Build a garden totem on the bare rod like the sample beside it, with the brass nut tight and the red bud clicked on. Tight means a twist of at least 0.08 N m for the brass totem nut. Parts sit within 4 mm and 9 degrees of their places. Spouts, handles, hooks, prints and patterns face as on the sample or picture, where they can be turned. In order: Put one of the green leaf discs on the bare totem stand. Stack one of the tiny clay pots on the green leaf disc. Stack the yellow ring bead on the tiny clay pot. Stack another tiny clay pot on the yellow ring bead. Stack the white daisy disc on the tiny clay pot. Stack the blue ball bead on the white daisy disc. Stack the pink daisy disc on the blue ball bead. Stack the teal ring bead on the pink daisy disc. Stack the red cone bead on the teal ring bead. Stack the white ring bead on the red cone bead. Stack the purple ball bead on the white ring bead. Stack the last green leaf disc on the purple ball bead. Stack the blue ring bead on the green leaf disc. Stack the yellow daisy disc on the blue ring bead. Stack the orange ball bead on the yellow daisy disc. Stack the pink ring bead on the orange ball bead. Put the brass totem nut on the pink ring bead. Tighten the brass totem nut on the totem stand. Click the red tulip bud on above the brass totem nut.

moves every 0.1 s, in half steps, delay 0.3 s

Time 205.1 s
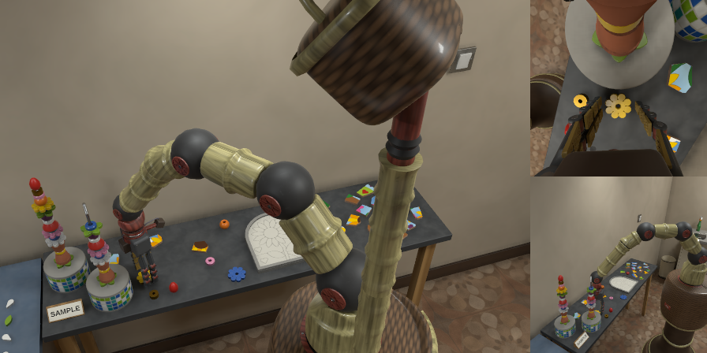C540 R400820513500600500437500577067e460674472

hold
R501496498500500500482
hold
hold
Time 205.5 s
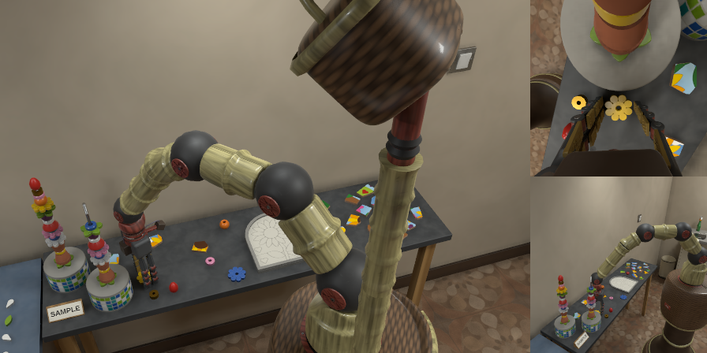C540 R400821513500600500437500578062e459675473

hold
hold
hold
hold
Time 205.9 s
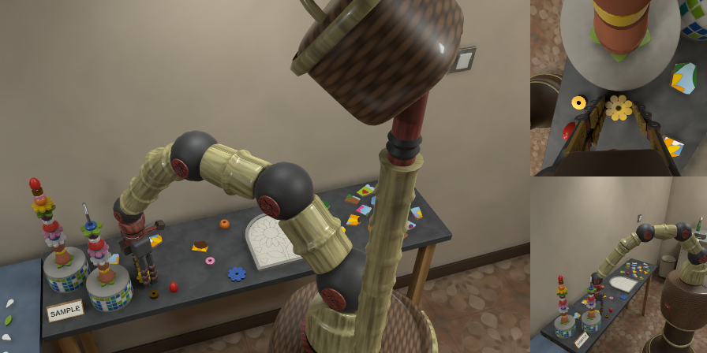C540 R400821513500600500437500578054e459675473

hold
R504476498500504500500
R506454500500510500500
R510426506502522501500
R518412510500530500500
R519398514500534500500
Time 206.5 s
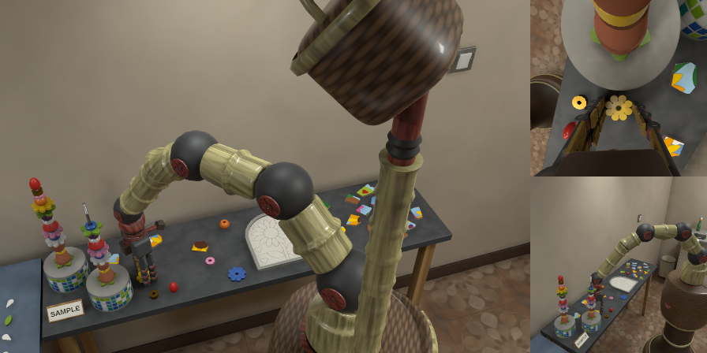C540 R400819513500600500439500579053e461672472

R517396514498534499500
R512392513500534497500
R509390511500534497500
R505388507500536500500
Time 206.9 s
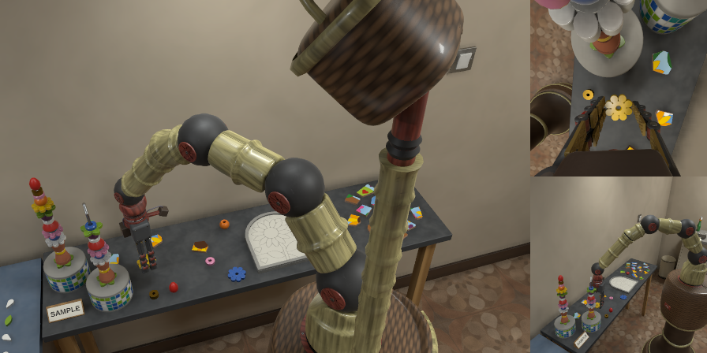C540 R403803515499600500454499589053e466661471

R502390504500536500500
R496388502498534499500
R491390498498534499500
R484392494500536500500
